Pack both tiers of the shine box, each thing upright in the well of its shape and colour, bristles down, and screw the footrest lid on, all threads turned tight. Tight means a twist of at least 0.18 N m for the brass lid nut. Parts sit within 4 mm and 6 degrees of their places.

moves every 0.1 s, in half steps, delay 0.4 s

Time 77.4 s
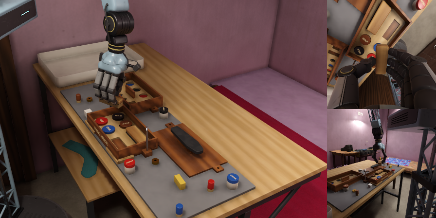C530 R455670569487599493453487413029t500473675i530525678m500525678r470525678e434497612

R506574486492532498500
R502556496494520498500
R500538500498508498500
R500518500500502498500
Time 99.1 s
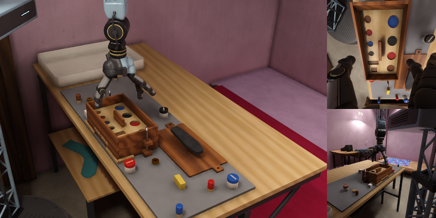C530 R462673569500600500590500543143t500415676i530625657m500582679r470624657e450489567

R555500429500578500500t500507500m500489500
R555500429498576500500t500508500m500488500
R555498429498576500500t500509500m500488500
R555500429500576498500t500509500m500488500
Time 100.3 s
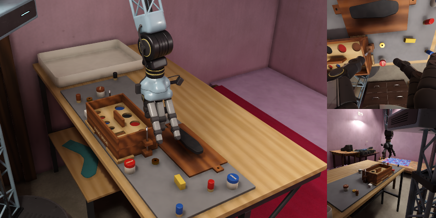C530 R497671525499600500531501405076t500442676i530625657m500542678r470624657e457499559

R543552443498576498500t500512500m500497500
R535564453498576498500t500512500e528590494
R523570468500572498500t500512500e524590496
R516572482500564498500t500502499m500496499
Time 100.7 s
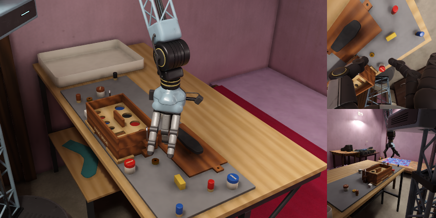C530 R509673509499600500472500404052t500453676i530625657m500528678r470624657e463511561

R506558490498550498500t500507498i500497503m500486496r500496504
R502542498498536498500t500502500i500499500m500500501r500501500
R500520502498518498500t500504500m500504501
R498506500500506498500t500503501i500502498
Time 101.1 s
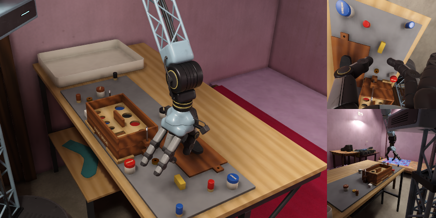C530 R517686499499600501424500435036t500466676i530625657m500525678r470624657e469531559

hold
hold
R500500502
hold
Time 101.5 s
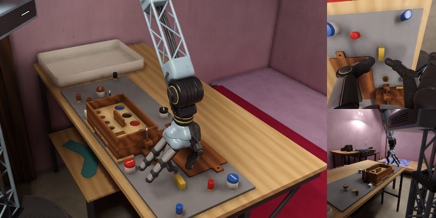C530 R518696498499600500409499459028t500470675i530623658m500521678r470624658e471541560

R500500500
hold
R500502500
R500518502
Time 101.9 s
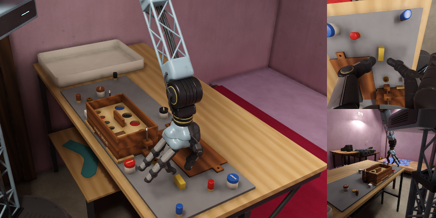C530 R518696498500600500408500460030t500473676i530625656m500525678r470623658e471540559

R500536502
R502542500
R502538500
R498532500
R500524500
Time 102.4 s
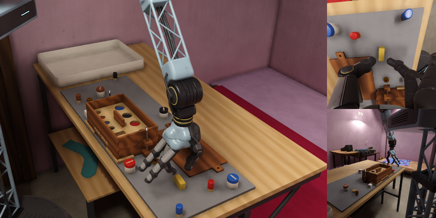C530 R518697498500600500409500460029t500473676i530625656m500525678r470623658e471542559

hold
R500504500
hold
hold
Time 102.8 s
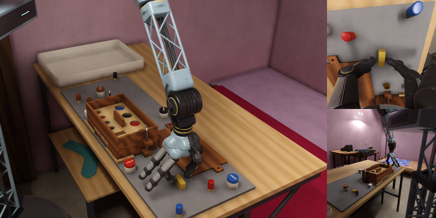C530 R518705498500600500409500459029t500473676i530625656m500525678r470623658e472549557

Rt500502500m500499500
Rt500505500m500495500
Rt500509500m500492500
Rt500510500m500489500
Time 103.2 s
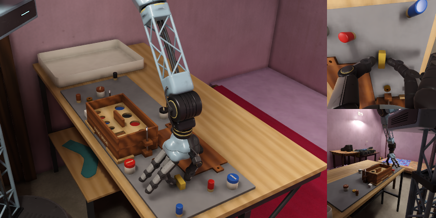C530 R518708498500600500409500460029t500473676i530625656m500525678r470623658e472550556

Rt500503499i500498502m500496499r500501499
Rt500505498i500493506m500491497r500498502
Rt500508496m500486493r500494505
Ri500493506m500486494r500491508
R500494500500498500500t500510497i500492506m500486495r500490507
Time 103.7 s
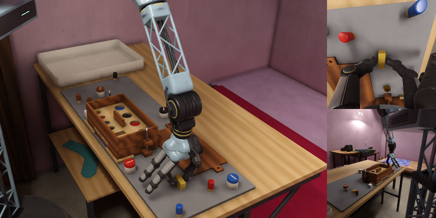C530 R518708498500600500409500460017t500479676i530625656m500520678r470623658e472550556

R500474500500494500500i500492506r500492505e498484510
R498448500500486500500i500492506r500493505
R492422506500470500500i500492505r500492505
R482406514500456500500i500492505r500492505
